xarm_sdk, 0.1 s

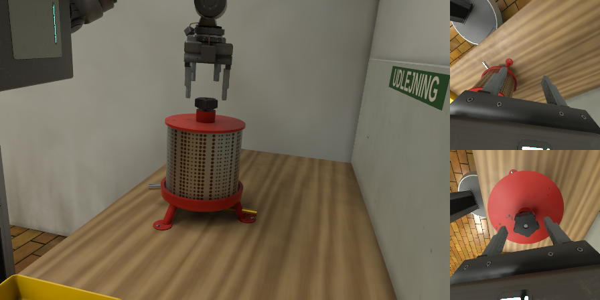R 537 -3 313, 0 0 -100, 100 7 0, 76. L 511 242 332, 0 -1 -100, 84 54 -1, 72. Base. Camera 600 -858 426, -1 96 -28, 100 3 7
right.set_servo_cartesian([536.5, -3.4, 313.3, -179.9, 0.2, 94.1])
right.set_gripper_position(590)
left.set_servo_cartesian([510.8, 242.2, 332.3, -179.7, 0.2, 122.8])
left.set_gripper_position(556)
base.move(0.0, 0.0, 0.0)

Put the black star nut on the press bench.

right.set_servo_cartesian([538.3, -4.8, 296.1, -180.0, 0.1, 92.2])
left.set_servo_cartesian([511.6, 241.7, 332.1, -179.7, 0.1, 122.8])
base.move(0.1, 0.0, 0.0)
